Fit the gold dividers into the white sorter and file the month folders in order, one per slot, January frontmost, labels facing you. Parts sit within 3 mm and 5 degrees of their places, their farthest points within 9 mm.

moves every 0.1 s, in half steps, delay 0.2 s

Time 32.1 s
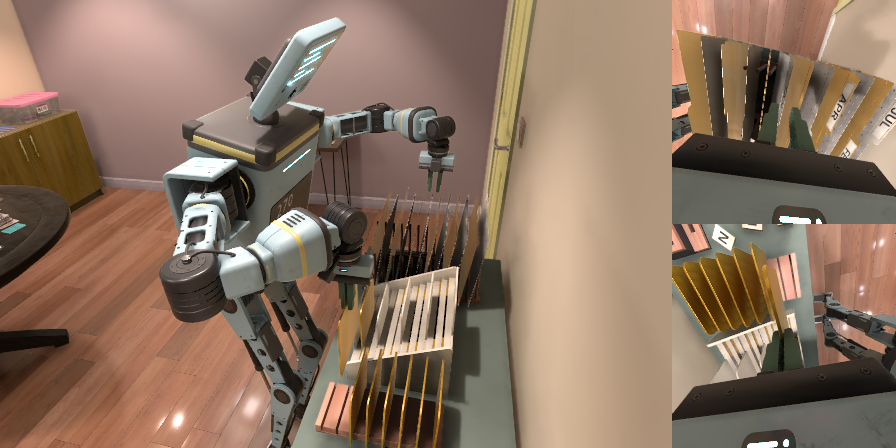C529 R501659443499600501403499526004e438608398 L577662590495600501596505473017e534615650

R538494597e596492538 L500502500
R535514595e591500543
R530532590e583508546
R526554579
R523570569
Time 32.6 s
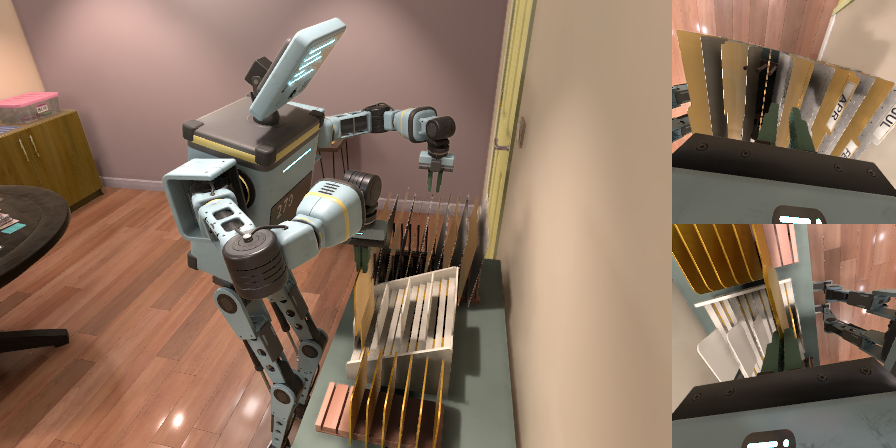C529 R510655469499600501403499526004e463604407 L577662590495600501596505473017e534615650

R517580560
R516584554
R513588549
R511584539
R506566523
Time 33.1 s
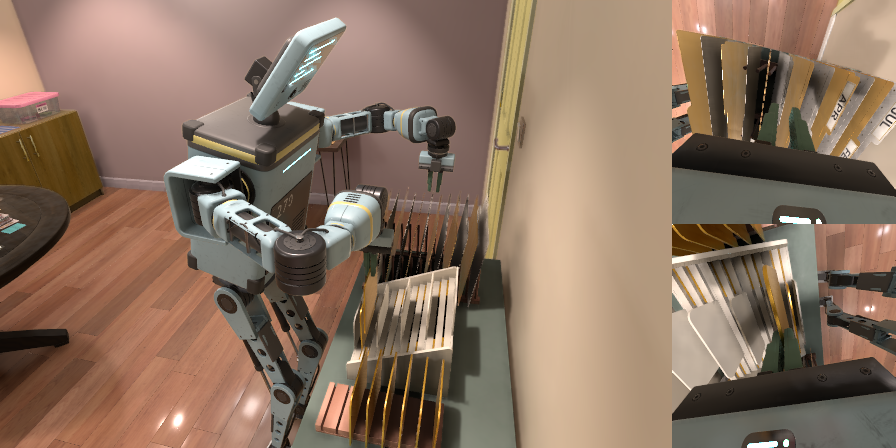C529 R516674487499600501403499526004e480614419 L577662590495600501596505473017e534615650

R502546510
R500522502
R500506500
hold
hold
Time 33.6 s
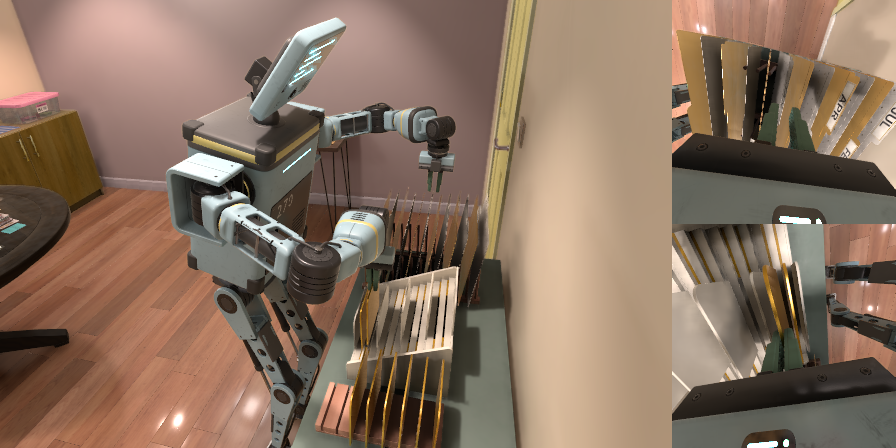C529 R517690493499600501403499526004e484623424 L577662590495600501596505473017e534615650

R500502500
R504506497e502496502
R506508497
R506508499
R504508499
R504510499
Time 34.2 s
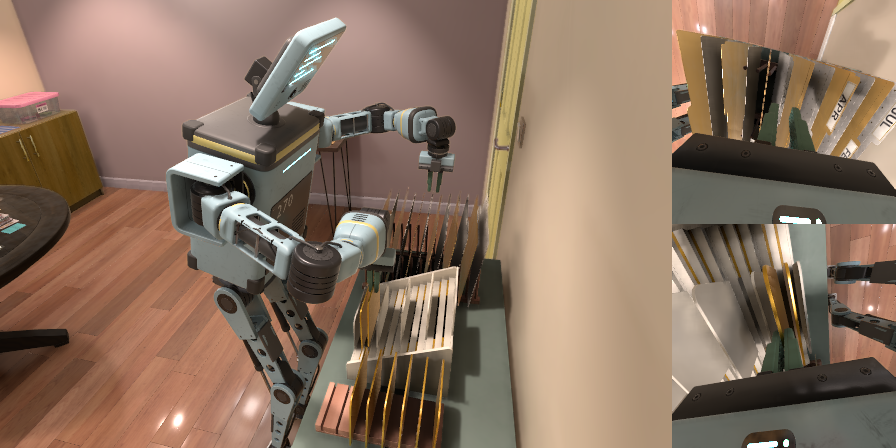C529 R518691493499600501403499526004e484623424 L577662590495600501596505473017e534615650

R502510500
R500510500
R498510500
R498512500500500500500
R498512500
